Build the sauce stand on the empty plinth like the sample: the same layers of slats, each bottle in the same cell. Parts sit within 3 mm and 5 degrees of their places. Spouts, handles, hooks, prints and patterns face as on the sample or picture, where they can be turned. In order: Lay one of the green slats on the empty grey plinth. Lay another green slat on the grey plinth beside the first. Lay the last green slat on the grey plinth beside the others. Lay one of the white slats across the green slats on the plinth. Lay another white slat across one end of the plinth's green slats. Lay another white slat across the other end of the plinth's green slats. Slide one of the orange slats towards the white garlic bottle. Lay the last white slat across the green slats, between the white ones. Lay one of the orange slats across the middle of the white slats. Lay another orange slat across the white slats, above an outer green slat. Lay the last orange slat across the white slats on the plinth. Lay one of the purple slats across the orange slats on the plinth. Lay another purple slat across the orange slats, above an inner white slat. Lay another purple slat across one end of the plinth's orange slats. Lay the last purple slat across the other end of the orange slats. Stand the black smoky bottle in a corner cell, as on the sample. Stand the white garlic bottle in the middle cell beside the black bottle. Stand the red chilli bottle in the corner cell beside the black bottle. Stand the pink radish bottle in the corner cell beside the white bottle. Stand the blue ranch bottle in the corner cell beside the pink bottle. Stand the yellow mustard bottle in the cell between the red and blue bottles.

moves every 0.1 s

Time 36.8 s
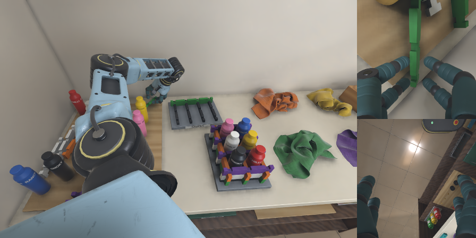C546 R604574204500600500454500589111t519434631i519566631m481566631r481434631e566514137 L468629418449583520427445540018t518518631i519483631m481483631r481517631e453558349 E562545

hold
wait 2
L498504499
L497510499500500501500
L494514501
L492515502
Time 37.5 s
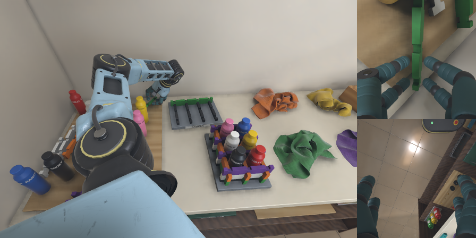C546 R604574204500600500454500589111t519434631i519566631m481566631r481434631e566514137 L467632418448583520427445540018t518518631i519483631m481483631r481517631e454558349 E562545

L491513502
L492510501
L494506501
hold
hold
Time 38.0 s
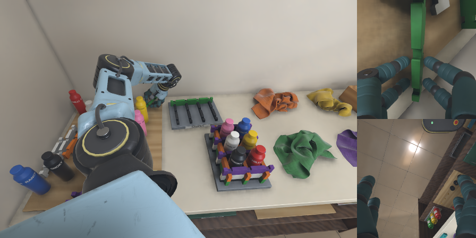C546 R604574204500600500454500589111t519434631i519566631m481566631r481434631e566514137 L465636419448583520427445540018t518518631i519483631m481483631r481517631e456559349 E562545

hold
Lt500495500i500504500m500505500r500494500
hold
Lt500495500i500504500m500505500r500494500
Lt500495500i500504500m500505500r500494500
Lt500499500i500501500m500502499r500498499
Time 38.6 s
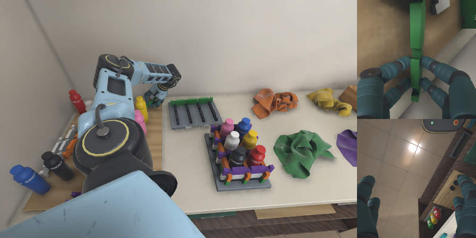C546 R604574204500600500454500589111t519434631i519566631m481566631r481434631e566514137 L465636419448583520427445540010t518513632i519486631m481486632r481512632e456559350 E562545

Lt500488495i500518492m500519491r500481491
Lt500477487i500534479m500535477r500465477
Lt500470479i500542466m500543465r500457464
Lt500471480i500540467m500542466
Lt500472481r500458465
Lr500459466
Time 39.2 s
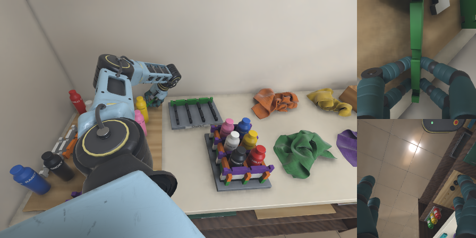C546 R604574204500600500454500589111t519434631i519566631m481566631r481434631e566514137 L465636419448583520427445540005t518510630i519489630m481489630r481510631e456559349 E562545

L499496499
L498492500
L495486501
L494481501
L495479500
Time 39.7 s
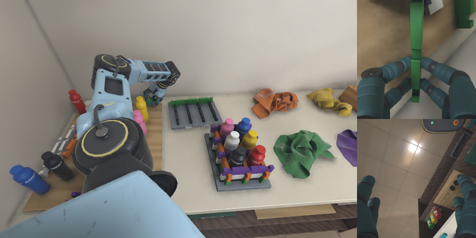C546 R604574204500600500454500589111t519434631i519566631m481566631r481434631e566514137 L463633420448583520427445540005t518510630i519489630m481489630r481510631e453558349 E562545

L498477500
L499468499
L501456499500501500500
L503444497500502499500
L505437496499503498500
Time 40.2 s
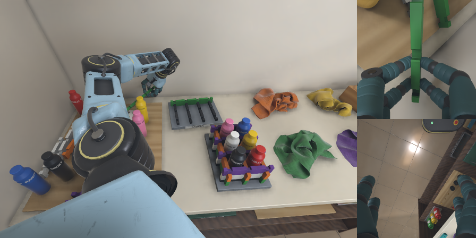C546 R604574204500600500454500589111t519434631i519566631m481566631r481434631e566514137 L464618420449584520427446541005t518510630i519489630m481489630r481510631e448557347 E562545

L510434494498504495500
L516437492497506493500
L525451490495510490500
L532468489493513488500
L537484488492515486500
